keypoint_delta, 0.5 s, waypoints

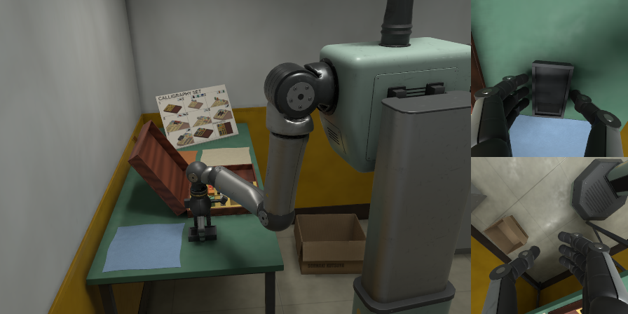R 506 701 1380, 0 100 0, -46 0 -89, 30, tips 0 -25 145, 23 23 147, 0 23 146, -23 23 146. L -150 832 1169, 0 100 2, 7 2 -100, 67, tips 0 43 145, 23 -42 146, 0 -42 147, -23 -42 147. Base. Camera 858, -2 42 91, 100 4 0

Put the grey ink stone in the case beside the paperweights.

R501500500497500496501500503t500500500i500500499m500500500r500499499 L499501500498500525502500478t500490500i500509500m500510500r500510500 B500500500
